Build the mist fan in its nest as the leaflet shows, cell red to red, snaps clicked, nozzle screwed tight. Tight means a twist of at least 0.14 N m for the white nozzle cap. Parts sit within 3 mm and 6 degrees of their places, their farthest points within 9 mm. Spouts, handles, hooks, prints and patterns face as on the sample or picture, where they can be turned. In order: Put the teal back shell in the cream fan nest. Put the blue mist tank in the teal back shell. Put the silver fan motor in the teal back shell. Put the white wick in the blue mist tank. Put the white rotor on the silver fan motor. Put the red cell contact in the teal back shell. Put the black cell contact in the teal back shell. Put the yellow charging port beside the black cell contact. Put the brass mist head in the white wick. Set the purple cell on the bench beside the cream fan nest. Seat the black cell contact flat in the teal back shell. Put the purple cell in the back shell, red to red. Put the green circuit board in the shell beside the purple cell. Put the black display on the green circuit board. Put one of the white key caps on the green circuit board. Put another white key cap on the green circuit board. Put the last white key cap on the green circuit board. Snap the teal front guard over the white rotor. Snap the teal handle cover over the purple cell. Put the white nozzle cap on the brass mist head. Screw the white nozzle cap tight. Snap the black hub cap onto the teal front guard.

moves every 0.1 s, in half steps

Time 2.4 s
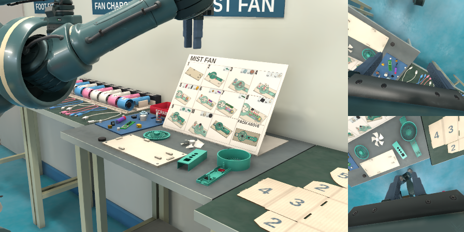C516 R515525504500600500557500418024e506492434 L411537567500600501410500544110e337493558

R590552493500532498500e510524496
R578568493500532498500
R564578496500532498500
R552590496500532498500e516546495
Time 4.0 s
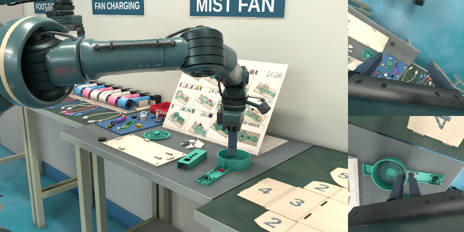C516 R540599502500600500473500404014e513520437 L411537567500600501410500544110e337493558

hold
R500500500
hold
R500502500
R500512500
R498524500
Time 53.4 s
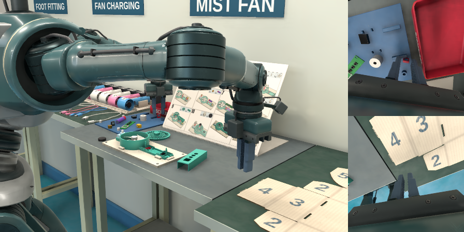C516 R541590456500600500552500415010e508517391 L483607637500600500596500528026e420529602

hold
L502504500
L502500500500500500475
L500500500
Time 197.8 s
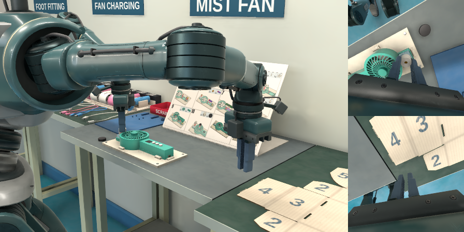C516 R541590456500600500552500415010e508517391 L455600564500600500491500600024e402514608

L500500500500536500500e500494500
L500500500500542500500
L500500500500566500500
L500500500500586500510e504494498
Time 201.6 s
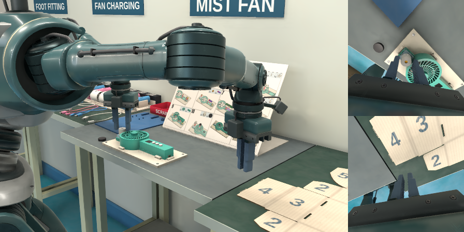C516 R541590456500600500552500415010e508517391 L455600564500600500598500483032e399520609

L500502500500388500500
L500500500500390500500e500502500
L500500500500398500500
L500500500500434500500
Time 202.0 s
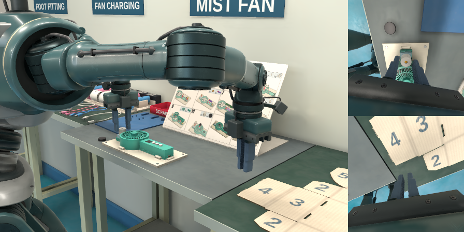C516 R541590456500600500552500415010e508517391 L455600564501600500586499551032e399521609

hold
hold
L500500500500500500488
hold
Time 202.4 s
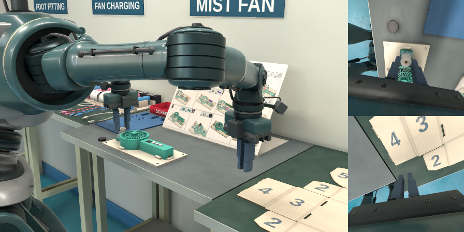C516 R541590456500600500552500415010e508517391 L455600564501600500581499559027e399522609

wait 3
L500500500500500500494
hold
hold
L500502500500516500500
L500504500500538500500
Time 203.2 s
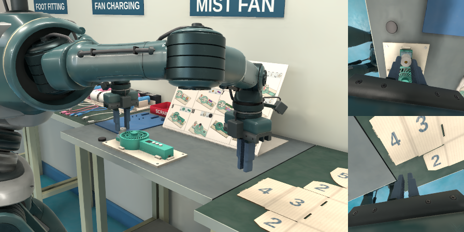C516 R541590456500600500552500415010e508517391 L455600564501600500583499555025e399522609

L500504500500568500500
L500504500500596500500e506490498
L500504500500608500500
L500504500500610500500
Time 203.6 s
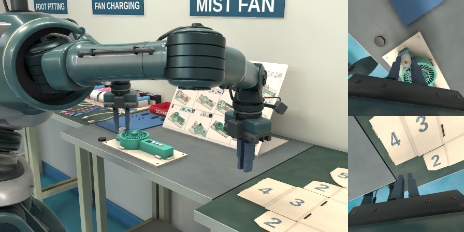C516 R541590456500600500552500415010e508517391 L455600564501600500599500486025e399520609

L500504500500612500500
L500504500500612500500e506490498
L500504500500614500500
L500504500500608500500
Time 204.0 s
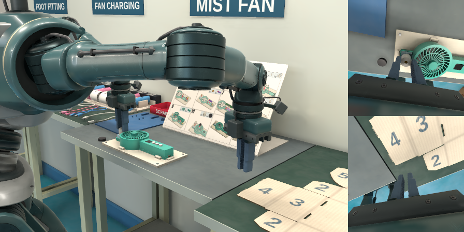C516 R541590456500600500552500415010e508517391 L455600564500600501556500417025e400519608

L500504500500580500500
L500502500500552500500
L500502500500542500500
L500502500500538500500
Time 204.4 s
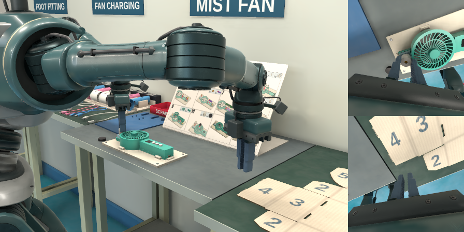C516 R541590456500600500552500415010e508517391 L455600564501600501519500402025e400519608

L500502500500536500500
L500502500500542500500e504494498
L500502500500568500500
L500502500500596500500
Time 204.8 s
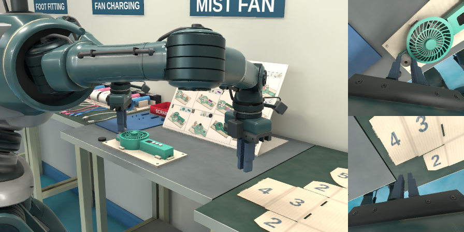C516 R541590456500600500552500415010e508518391 L455600564501600501477501403025e400518608

L500502500500608500500e502492500
L500502500500610500500
L500502500500612500500
L500502500500612500500e504494498
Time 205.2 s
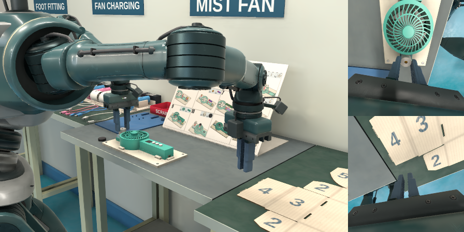C516 R541590456500600500552500415010e508517391 L455600564501600500418501442025e400517608

L500502500500610500500
L500502500500606500500
L500500500500486500500e500500500
hold
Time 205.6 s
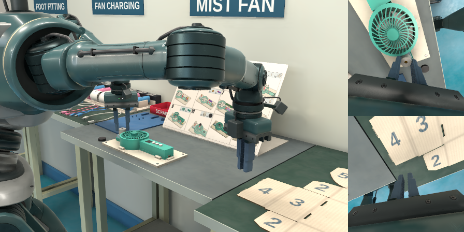C516 R541590456500600500552500415010e508517391 L455600564501600500403501475025e401516608

hold
hold
hold
L500500500500514500500
L500500500500526500500
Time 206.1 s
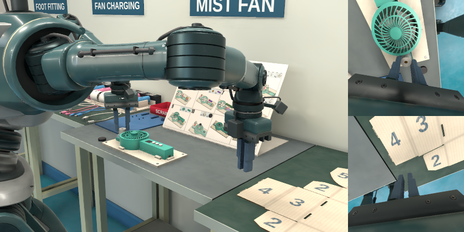C516 R541590456500600500552500415010e508517391 L455600564501600500403501475025e401516608

L500500500500532500500
L500500500500532500500
L500500500500520500500
hold
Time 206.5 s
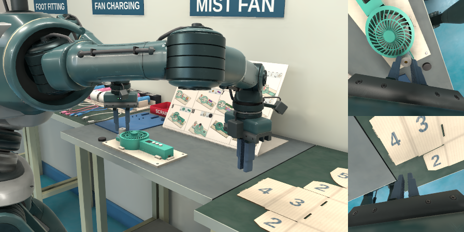C516 R541590456500600500552500415010e508517391 L455600564501600500400501497025e401516608

hold
L500500500500510500500
L500500500500518500500
L500500500500522500500
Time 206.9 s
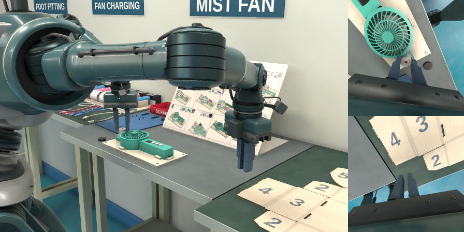C516 R541590456500600500552500415010e508517391 L455600564501600500400501503025e401516608

L500500500500522500500
L500500500500516500500
hold
hold
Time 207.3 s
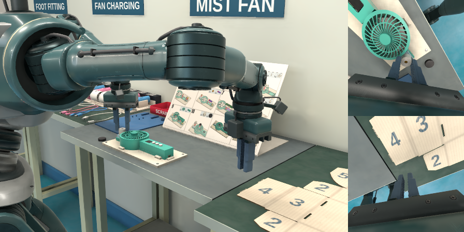C516 R541590456500600500552500415010e508517391 L455600564501600500401501512025e401516608

L500500500500502500510
L500500500500502500509
hold
hold
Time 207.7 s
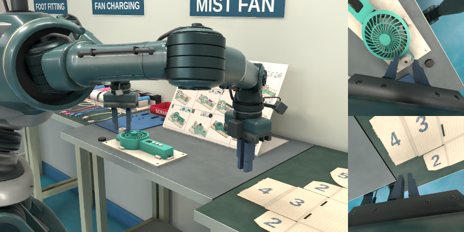C516 R541590456500600500552500415010e508517391 L455600564501600500401501513034e401516608

hold
L500498500
L500496500500500500505
L500484500
L496470500
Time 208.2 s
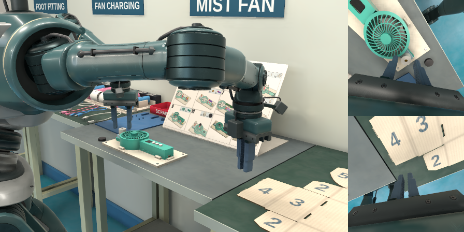C516 R541590456500600500552500415010e508517391 L455598564501600500401501513039e400516608

L472460507e456480505
L445462518
L427486522
L425516523e404540503
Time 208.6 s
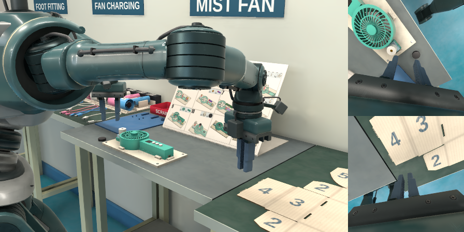C516 R541590456500600500552500415010e508517391 L444592567501600500401501513039e386514609

L443550518e434548500
L462570511e468548499
L482562505
L492544502
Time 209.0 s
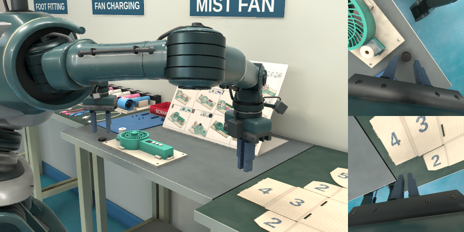C516 R541590456500600500552500415010e508517391 L435605570501600500401501513039e376524609

L498522502
L500508500
hold
hold
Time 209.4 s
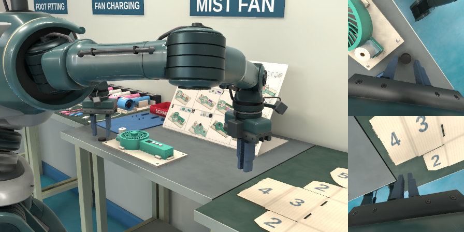C516 R541590456500600500552500415010e508517391 L435607570501600500401501513039e377525609

L500508500
L502516500
L500518500
L500516500500500502500
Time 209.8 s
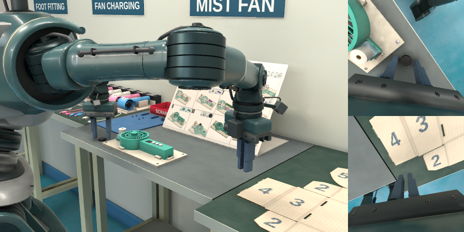C516 R541590456500600500552500415010e508517391 L435610570501600500401501513039e378526609

hold
hold
hold
L500500500500500500461
hold
